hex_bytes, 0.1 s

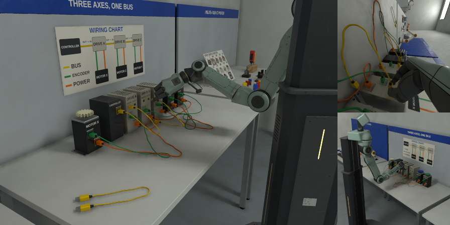R -63 376 1320, -70 59 39, -51 -4 -86, 3, tips 19 41 148, 21 71 150, 8 54 75, -14 51 67. Base. Camera 521, 0 32 95, 100 0 0

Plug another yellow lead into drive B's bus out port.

800800800800800800FFF800800800800800800800800800800800800800800800
